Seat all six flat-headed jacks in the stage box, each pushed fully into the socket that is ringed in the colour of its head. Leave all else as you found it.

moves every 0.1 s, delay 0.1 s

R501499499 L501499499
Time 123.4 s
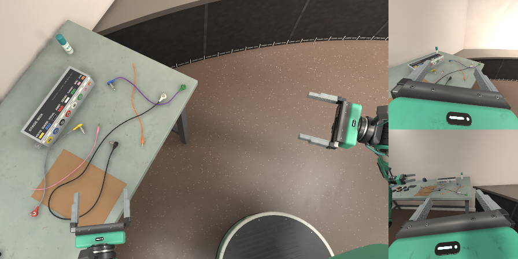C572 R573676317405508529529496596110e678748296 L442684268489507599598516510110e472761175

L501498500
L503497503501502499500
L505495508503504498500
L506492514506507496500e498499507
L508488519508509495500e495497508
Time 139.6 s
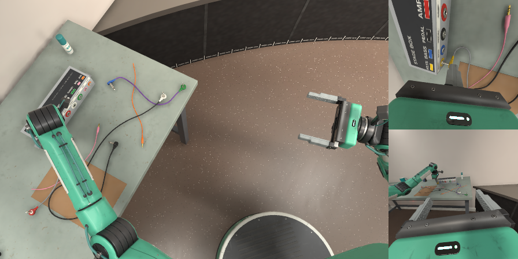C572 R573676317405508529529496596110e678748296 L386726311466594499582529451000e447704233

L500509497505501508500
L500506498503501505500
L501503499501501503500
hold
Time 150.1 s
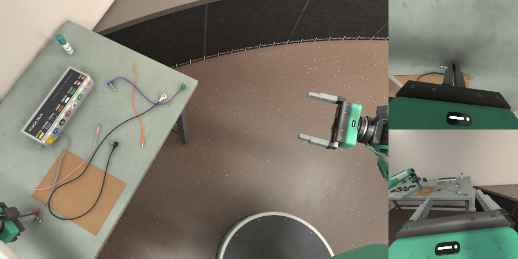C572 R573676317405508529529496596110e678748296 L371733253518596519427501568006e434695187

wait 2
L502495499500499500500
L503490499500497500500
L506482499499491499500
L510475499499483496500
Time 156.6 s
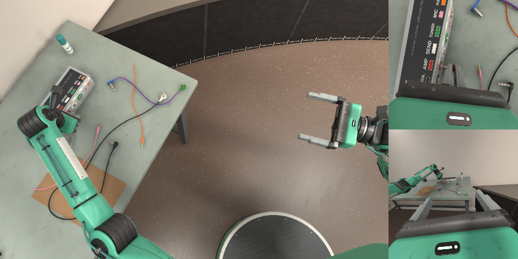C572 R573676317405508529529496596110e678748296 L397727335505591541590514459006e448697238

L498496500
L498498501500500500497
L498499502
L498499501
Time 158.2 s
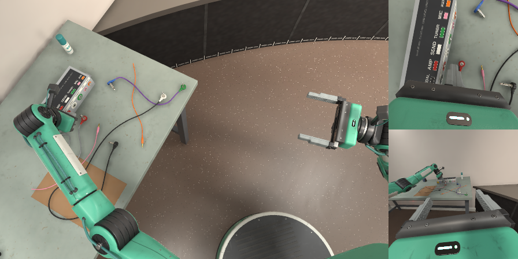C572 R573676317405508529529496596110e678748296 L395727336505591541590514459000e449694241

hold
hold
hold
hold
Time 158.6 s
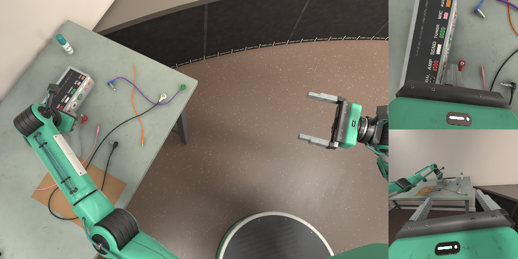C572 R573676317405508529529496596110e678748296 L395727336505591541590514459000e449694241

hold
hold
hold
hold
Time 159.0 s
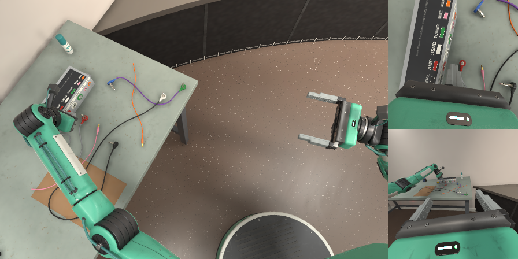C572 R573676317405508529529496596110e678748296 L395727336505591541590514459000e449694241

hold
hold
hold
hold
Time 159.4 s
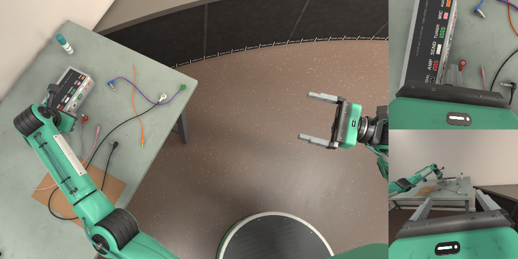C572 R573676317405508529529496596110e678748296 L395727336505591541590514459000e449694241

hold
hold
hold
hold
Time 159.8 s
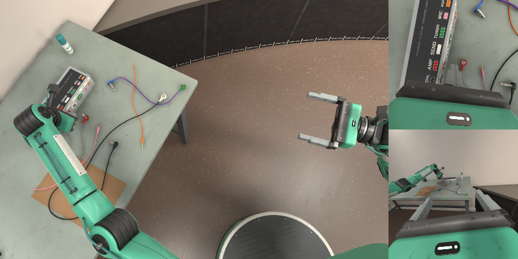C572 R573676317405508529529496596110e678748296 L395727336505591541590514459000e449694241

hold
hold
hold
hold
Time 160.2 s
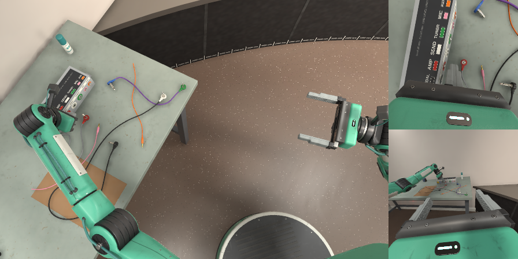C572 R573676317405508529529496596110e678748296 L395727336505591541590514459000e449694241

hold
hold
hold
hold
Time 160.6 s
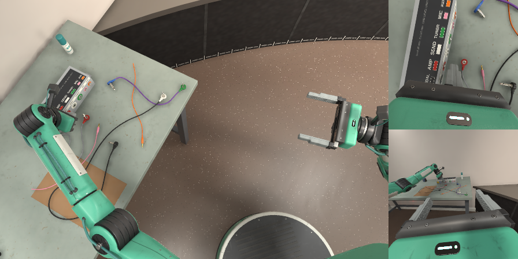C572 R573676317405508529529496596110e678748296 L395727336505591541590514459000e449694241

hold
hold
hold
hold
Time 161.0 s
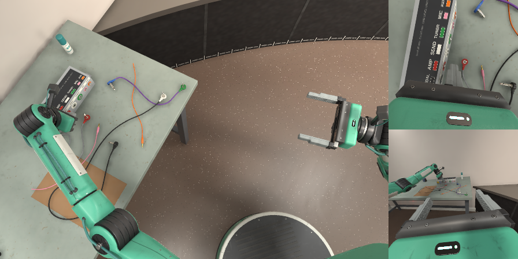C572 R573676317405508529529496596110e678748296 L395727336505591541590514459000e449694241

hold
hold
hold
hold
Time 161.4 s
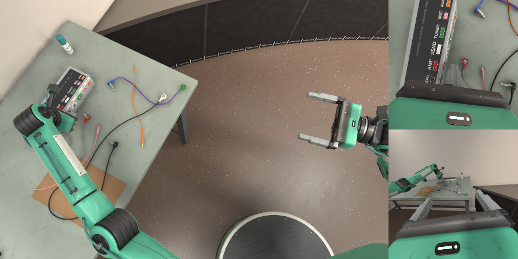C572 R573676317405508529529496596110e678748296 L395727336505591541590514459000e449694241

hold
hold
hold
hold
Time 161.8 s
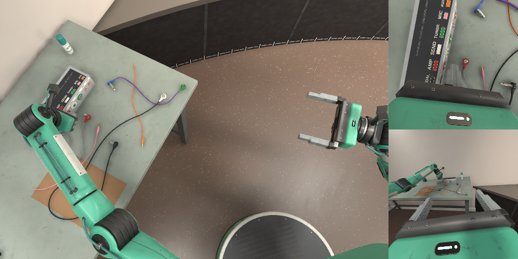C572 R573676317405508529529496596110e678748296 L395727336505591541590514459000e449694241

hold
hold
hold
hold
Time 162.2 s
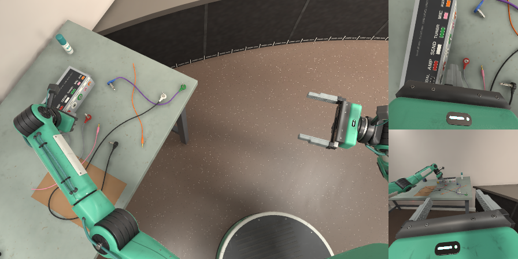C572 R573676317405508529529496596110e678748296 L395727336505591541590514459000e449694241

hold
hold
hold
hold
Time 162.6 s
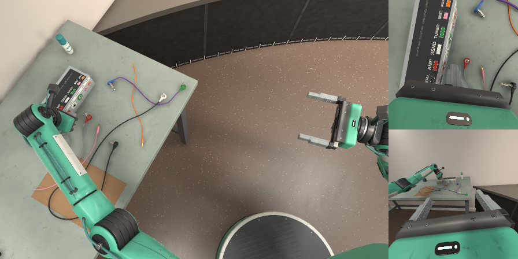C572 R573676317405508529529496596110e678748296 L395727336505591541590514459000e449694241

hold
hold
hold
hold
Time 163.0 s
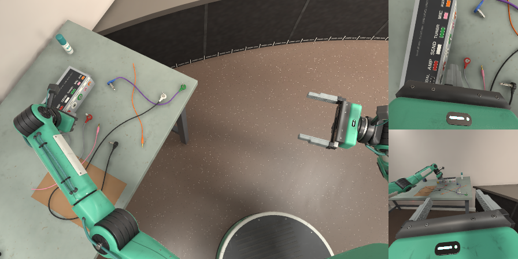C572 R573676317405508529529496596110e678748296 L395727336505591541590514459000e449694241

hold
hold
hold
hold
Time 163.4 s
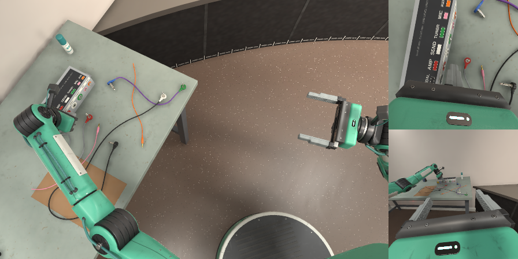C572 R573676317405508529529496596110e678748296 L395727336505591541590514459000e449694241

hold
hold
hold
hold
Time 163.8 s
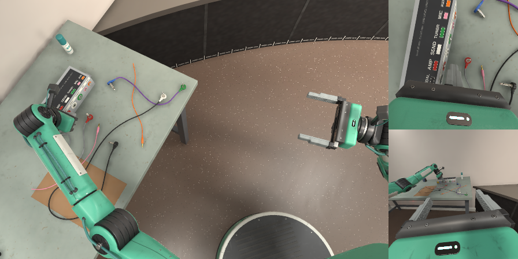C572 R573676317405508529529496596110e678748296 L395727336505591541590514459000e449694241

hold
hold
hold
hold
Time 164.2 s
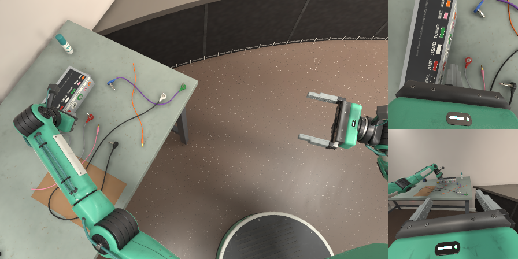C572 R573676317405508529529496596110e678748296 L395727336505591541590514459000e449694241

hold
hold
hold
hold
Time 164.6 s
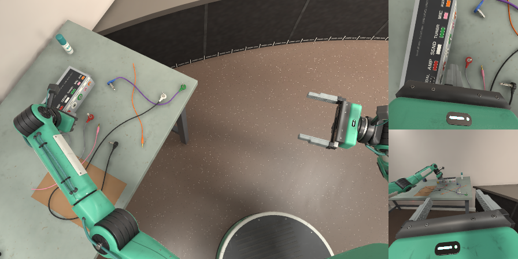C572 R573676317405508529529496596110e678748296 L395727336505591541590514459000e449694241

hold
hold
hold
hold
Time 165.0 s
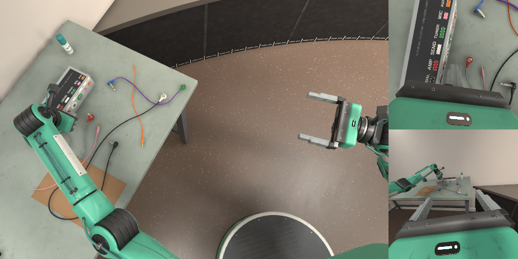C572 R573676317405508529529496596110e678748296 L395727336505591541590514459000e449694241

hold
hold
hold
hold
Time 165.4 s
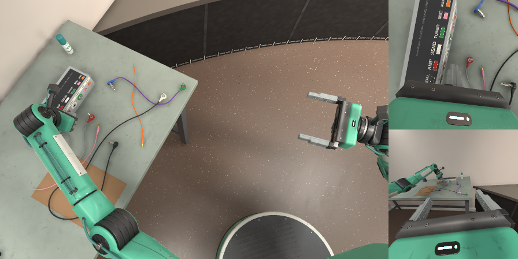C572 R573676317405508529529496596110e678748296 L395727336505591541590514459000e449694241

hold
hold
hold
hold
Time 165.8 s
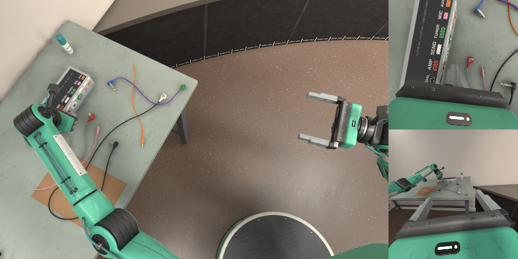C572 R573676317405508529529496596110e678748296 L395727336505591541590514459000e449694241

hold
hold
hold
hold
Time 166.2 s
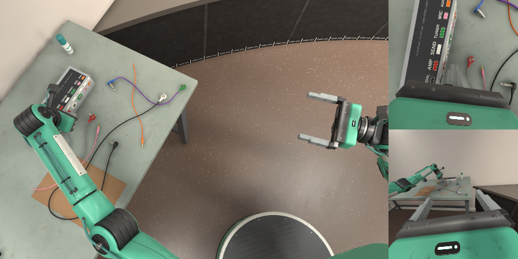C572 R573676317405508529529496596110e678748296 L395727336505591541590514459000e449694241

hold
hold
hold
hold
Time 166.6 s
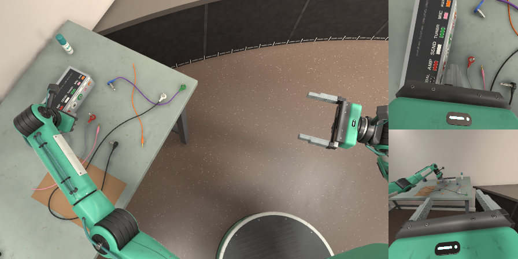C572 R573676317405508529529496596110e678748296 L395727336505591541590514459000e449694241

hold
hold
hold
hold
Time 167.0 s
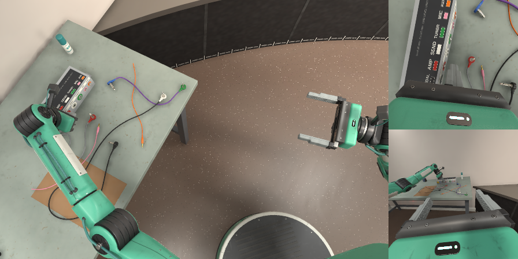C572 R573676317405508529529496596110e678748296 L395727336505591541590514459000e449694241

hold
hold
hold
hold
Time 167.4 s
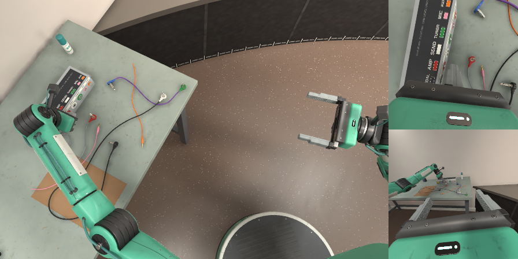C572 R573676317405508529529496596110e678748296 L395727336505591541590514459000e449694241

hold
hold
hold
hold
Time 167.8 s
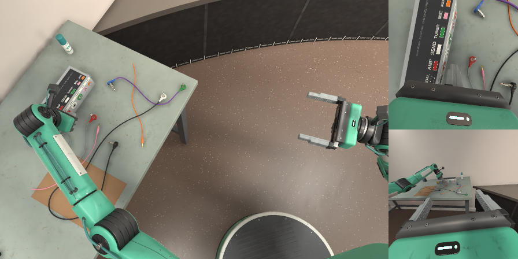C572 R573676317405508529529496596110e678748296 L395727336505591541590514459000e449694241

hold
hold
hold
hold
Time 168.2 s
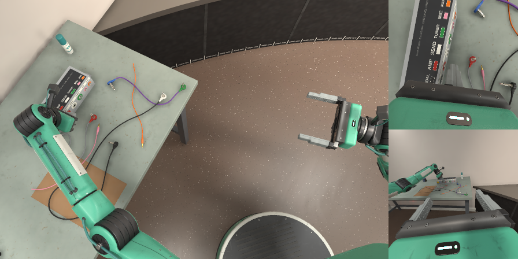C572 R573676317405508529529496596110e678748296 L395727336505591541590514459000e449694241

hold
hold
hold
hold
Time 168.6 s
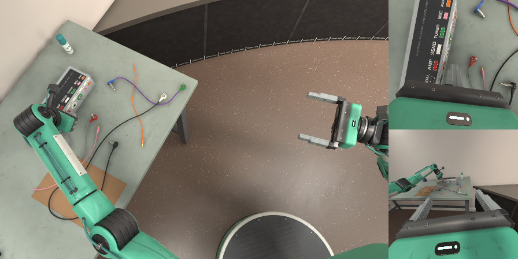C572 R573676317405508529529496596110e678748296 L395727336505591541590514459000e449694241

hold
hold
hold
hold
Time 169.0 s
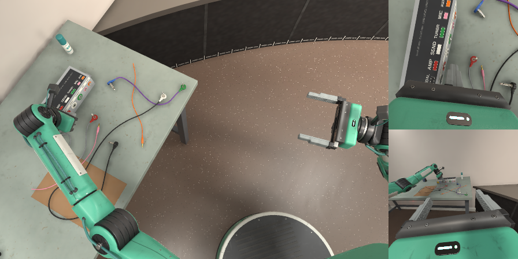C572 R573676317405508529529496596110e678748296 L395727336505591541590514459000e449694241

hold
hold
hold
L504496498498500501521
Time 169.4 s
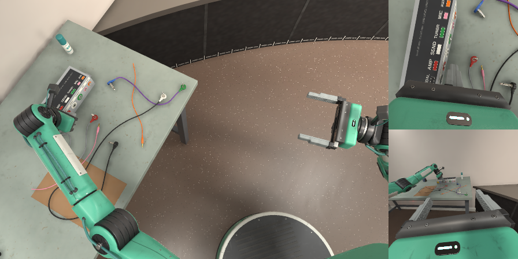C572 R573676317405508529529496596110e678748296 L395727336505591541590514459000e449694241

L508493498495501502500
L517489498492501503500
L526486497489501504500
L532488496486501506500
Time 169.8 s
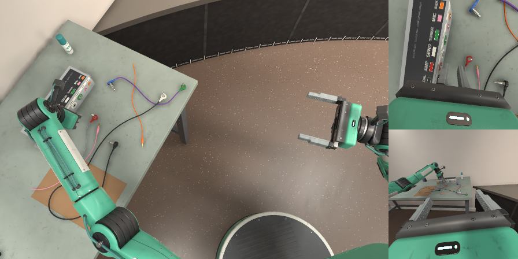C572 R573676317405508529529496596110e678748296 L400724336502594533589513457021e450693242

L535490497485502506500
L535494496486502505500
L532496495487502504500
L524499495489501503500
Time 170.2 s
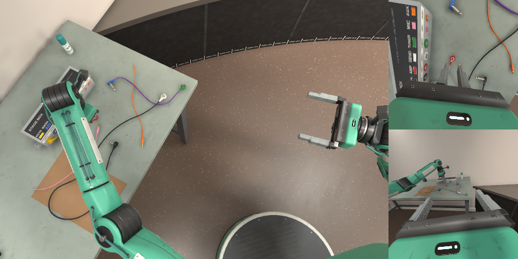C572 R573676317405508529529496596110e678748296 L414721334495599514587511452021e451693244

L515499496493501502500
L507499497496500501500
hold
hold
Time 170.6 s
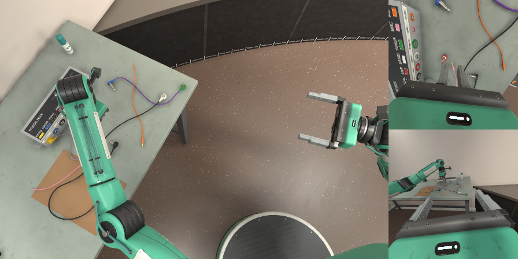C572 R573676317405508529529496596110e678748296 L419721333492600504587509451021e453693247

hold
L501499499
hold
L500499499
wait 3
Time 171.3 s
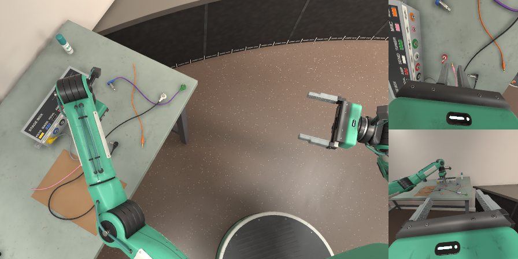C572 R573676317405508529529496596110e678748296 L419721334493600504587508451021e453693247

L500504499500501500500
L499510499500502499500
L498516499500503499500
L497519500500503499500
L495516502
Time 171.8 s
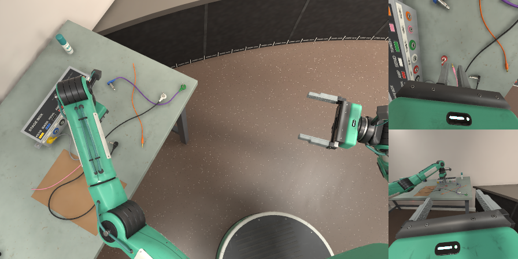C572 R573676317405508529529496596110e678748296 L418725334494600504585507449021e453695247

L493509504
L491502505500500501500
L491499506501500502500
L491500506502500502500
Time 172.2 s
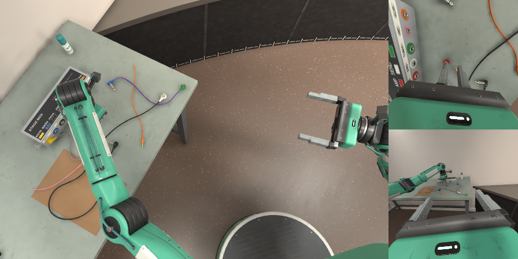C572 R573676317405508529529496596110e678748296 L414730336494600504585507447021e456694251

L490502505501500502500
L491503505501500502500
L494505504501500503500
L495505502501500502500
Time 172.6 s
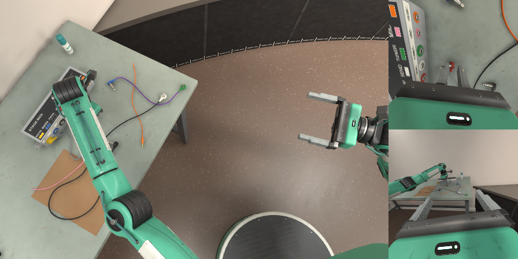C572 R573676317405508529529496596110e678748296 L410731338492600505584510447021e458691254

L497504501
L500501500501500501500
hold
hold
